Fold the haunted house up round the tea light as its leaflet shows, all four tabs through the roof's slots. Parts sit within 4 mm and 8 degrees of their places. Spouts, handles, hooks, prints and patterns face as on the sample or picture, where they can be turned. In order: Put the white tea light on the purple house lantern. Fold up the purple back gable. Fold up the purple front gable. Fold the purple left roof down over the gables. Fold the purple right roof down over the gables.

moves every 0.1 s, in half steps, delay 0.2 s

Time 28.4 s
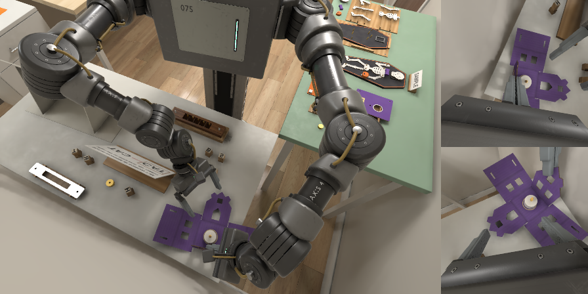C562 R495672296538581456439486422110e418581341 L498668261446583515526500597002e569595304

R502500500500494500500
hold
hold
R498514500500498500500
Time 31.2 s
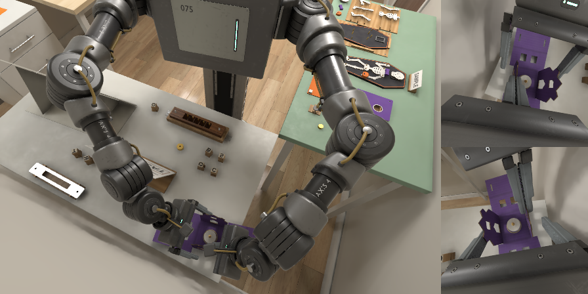C562 R496673271559579484474500404110e429593338 L498668262445583510526506596002e574595304

R530538499498500500477
R524530500
R518522500
R512512500500500500500
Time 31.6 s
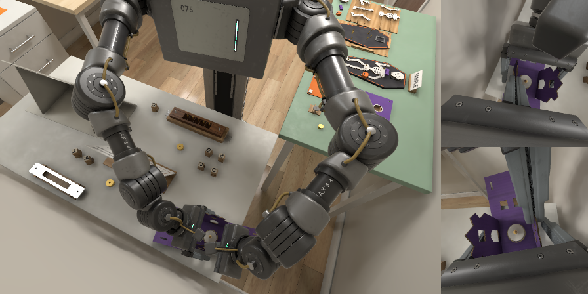C562 R502681270560579484475500403092e436600338 L498668262445583510526506596002e575596304

R504504500
hold
hold
hold
hold
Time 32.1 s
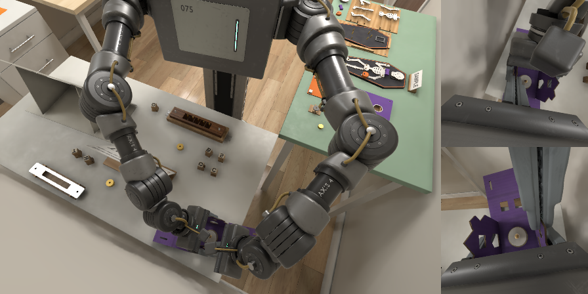C562 R503683271560579484475500403087e438602338 L498668262445583510526506596002e575596304

R498500498 L500500500500500500521
L502498500
L518492496
R500500500 L538486491500500500492
R502500500500500500497 L562488487
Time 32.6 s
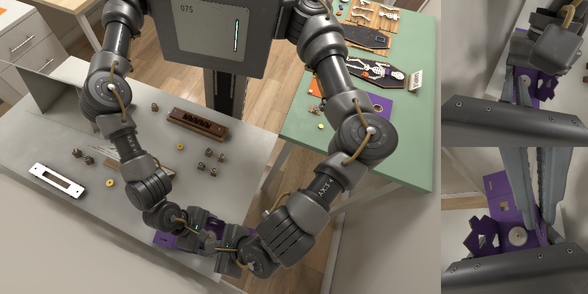C562 R503683270560579484475500403087e438602338 L499668262445583510526506596022e576595304

R502500500500500500496 L578494487500498502500
R500500500500500500509 L592508492504492504500
L602522496506488508500
L606528500508488508500
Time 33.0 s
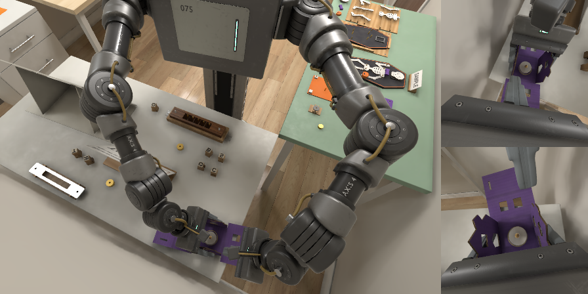C562 R503683270560579484475500403084e438602338 L514666260443582509523505597000e587594306

L606528500508488508500
L594532500506488506500
L578536501506490506500
L548544501504494504500
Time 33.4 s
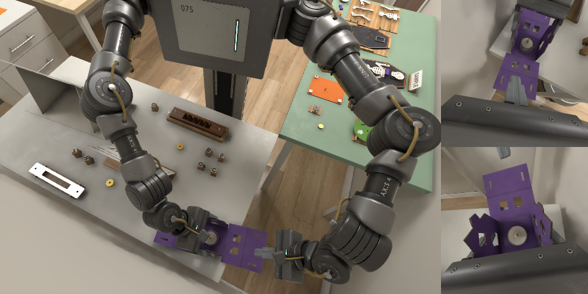C562 R503683270560579484475500403086e438602338 L536673259438578508514502599000e602599312

L524550500
L506552500
L498544500
L490526502
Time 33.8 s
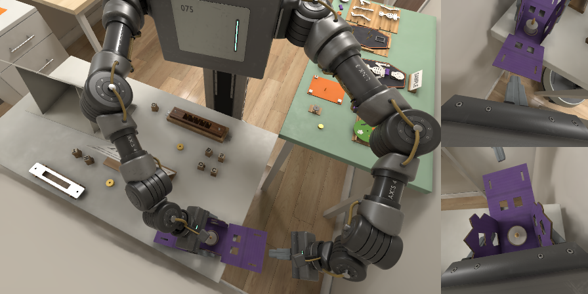C562 R503683270560579484475500403086e438602338 L543683259436577507512500599000e604605313

L486510506
L482500506
L480496506
L484484504
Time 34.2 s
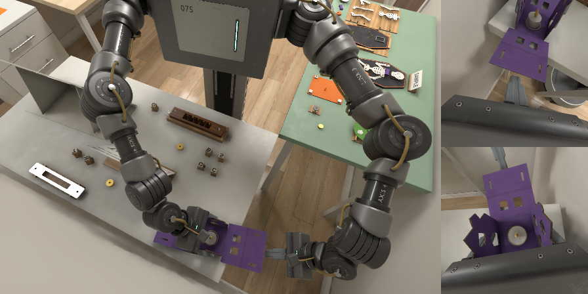C562 R503683270560579484475500403086e438602338 L540686260436577507512500599000e603607313

L488470502
L490460502
L486458506
L474452508
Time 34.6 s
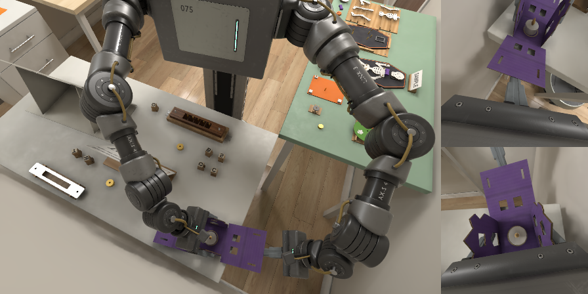C562 R503683270560579484475500403086e438602338 L538681261436577507511500599000e603604313

L462444509
L452444513
L446450517
L442458517
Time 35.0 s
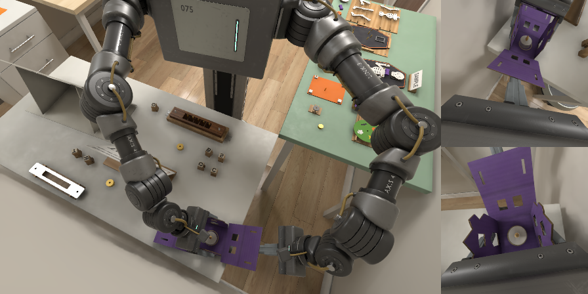C562 R503683270560579484475500403086e438602338 L530670263436577507511500599000e604599312

L436464519
L432474521
L432482521
L436492517
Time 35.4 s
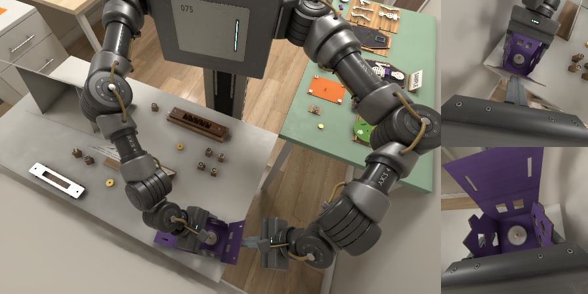C562 R503683270560579484475500403086e438602338 L517663266437577507511500599000e600597311

L446500515
L456508511
L466512509
L476516508
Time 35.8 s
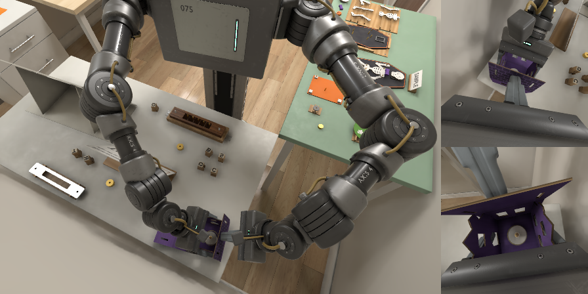C562 R503683270560579484475500403086e438602338 L506663269437577507511500599000e594598308

L484516504
L492508502
L496498502
hold
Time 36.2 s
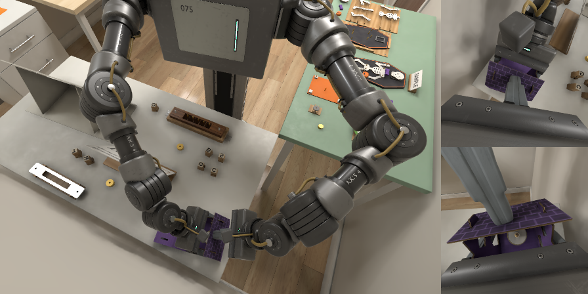C562 R503683270560579484475500403086e438602338 L502665270436577507512500599000e592600308

hold
hold
R500500500500500500516
hold
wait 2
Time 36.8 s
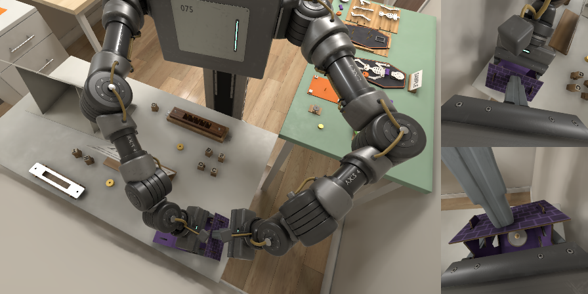C562 R503683270560579484475500403086e438602338 L502665271436577507512500599000e592600308

hold
hold
R498498502
R486488506
R468478507
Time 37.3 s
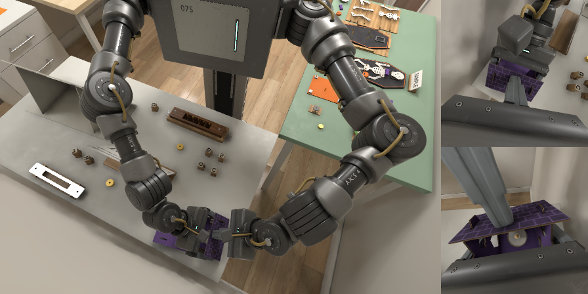C562 R503683270560579484475500403102e438602338 L502665271436577507512500599000e592600308

R450472511
R440474517500500500460
R424480519500504500460 L500500500
R412490520502508502460
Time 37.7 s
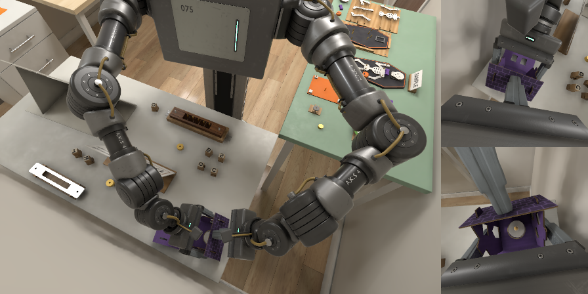C562 R496679272560579484474500403102e427596338 L502665271436577507512500599000e592600308

R402500520504512504500
R398504520504516506460
R394498522504518508460
R396490526506516512460e423472531
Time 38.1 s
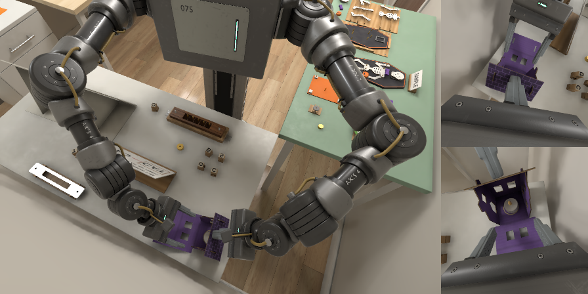C562 R477677276557580481468500405065e410590342 L502665270436577507512500599000e592600308

R414492526506512512460
R434504525504508510460
R462524515502504506466
R486544506502502504500
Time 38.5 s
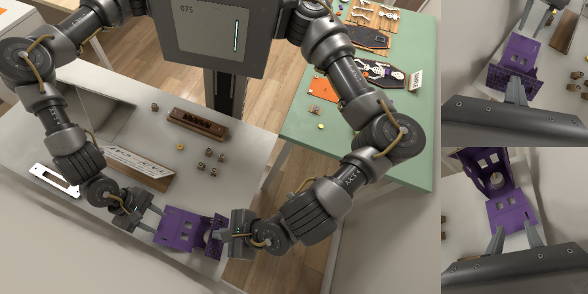C562 R457676281549585478458500409027e397586348 L502665271436577507512500599000e592600308

R500552502
R502542498
R508524498e504530496
R514508496
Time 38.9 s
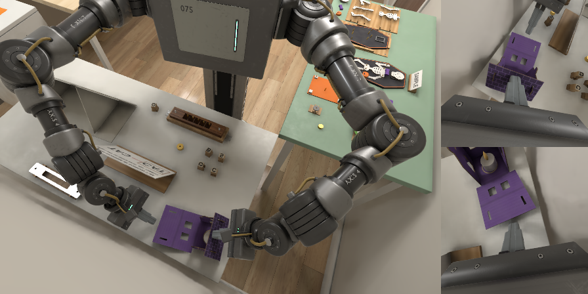C562 R454685283546586478456500410000e398592347 L502665270436577507512500599000e592600308

R518500496 L498500500
R520498496
R516484496
R510470496
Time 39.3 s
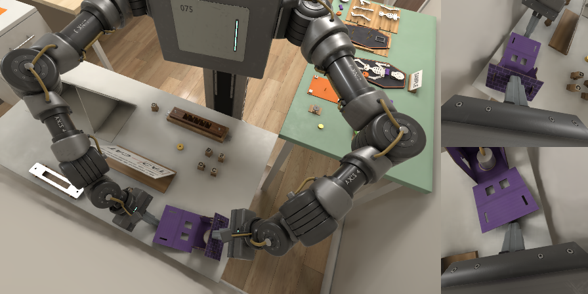C562 R457687282546586478456500410000e400594346 L502665270436577507512500599000e591600308

R510460496
R516460496
R526452494500498498500
R536446491498496498500
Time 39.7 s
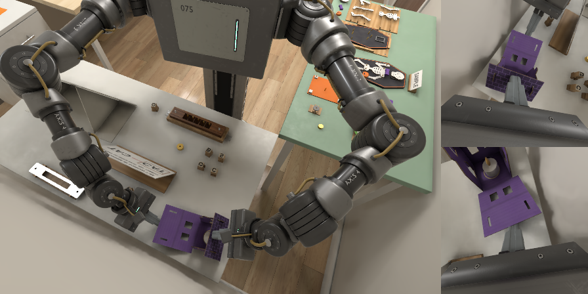C562 R459680281546586478456500410000e400590346 L502665270436577507512500599000e591600308

R548444487498492496500
R556450487498488494500
R560458485496486492500
R566464485496484492500
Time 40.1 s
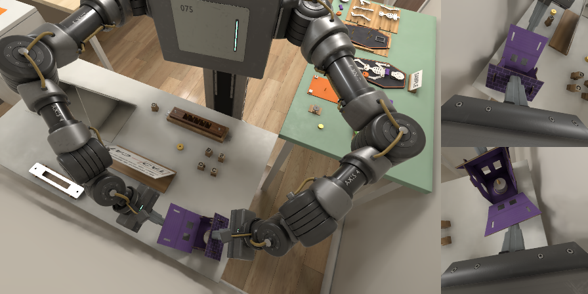C562 R468670279549585479460500408000e405584344 L502665270436577507512500599000e591600308

R568472483498486494500
R568480483498490494500
R564490483
R554500485
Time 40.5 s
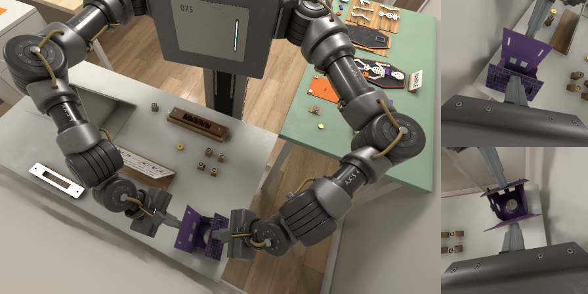C562 R481663276555582483470500405000e415583341 L502665270436577507512500599000e591600308

R544508489 L500500500
R534514493
R524516494 L500502500
R516516496 L500504500
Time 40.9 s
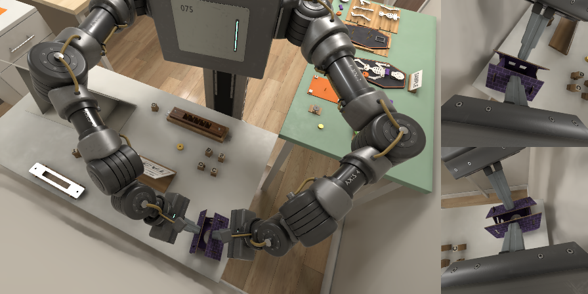C562 R492663273556581483471500404000e424586339 L502665270436577507512500599000e591600308

R508510498
hold
R502504500
hold
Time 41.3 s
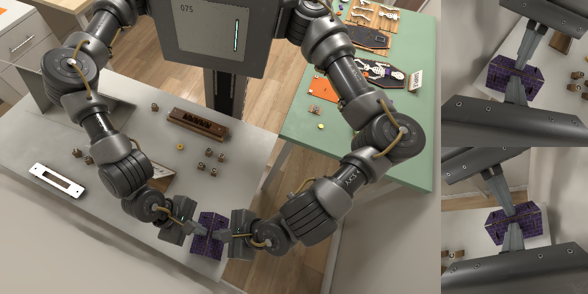C562 R495665272556581483471500404000e426588339 L502665270436577507512500599000e592600308

R500502500500500500540 L502502500500500500540
R490490506500500500540 L512490498500500500540
R480474518500500500540 L526474494500500500540
R475454540500500500540 L542454489500500500540
R479444562500500500540 L554440489500500500540
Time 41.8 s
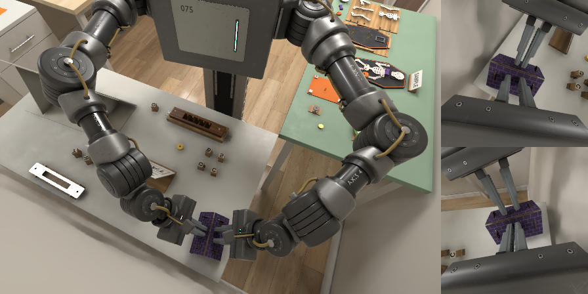C562 R493663273557581483471500404019e423585339 L505663270436577507511500599032e594599308

R485438574500500500540 L564432487500500500540
R487442576502500500540 L564434485500500500540
R489450564502498500540 L554444485500500500535
R493464546500498500533 L538460491
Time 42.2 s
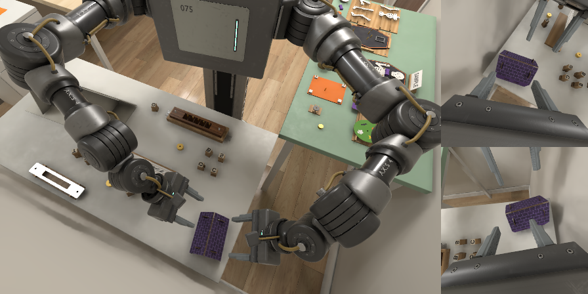C562 R489651288556581482470500404077e409575345 L517650267436576507511500599090e602591311

R496480524 L520478494
hold
R500500500502500500500
hold
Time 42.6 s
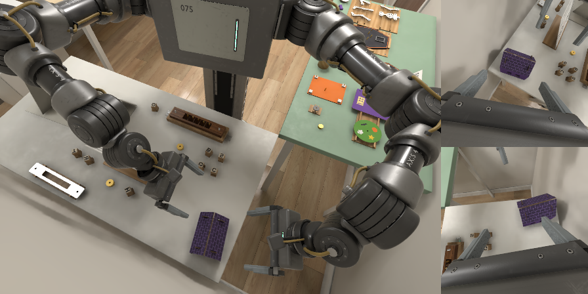C562 R488646294556581483471500404110e404571347 L523644265436576507511500599110e604587312

L500500500
hold
hold
hold
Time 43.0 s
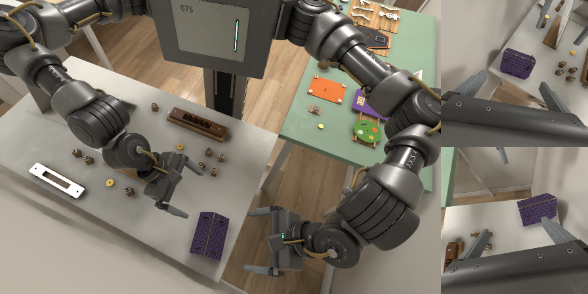C562 R488646294556581483471500404110e405571347 L523644265436577507511500599110e604587312

hold
hold
hold
hold
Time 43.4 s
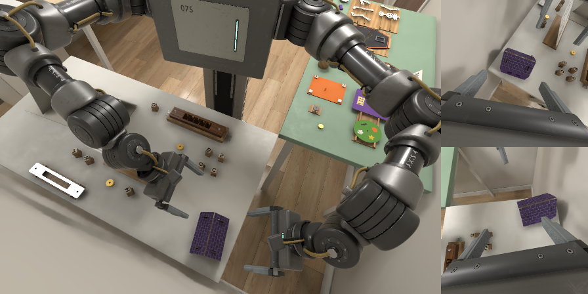C562 R488646294556581483471500404110e405571347 L522644265436577507511500599110e604587312

hold
hold
hold
hold
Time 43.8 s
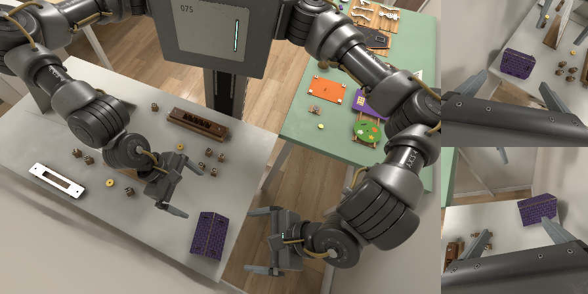C562 R489646294556581483471500404110e405571347 L522644265436577507511500599110e604587312

done
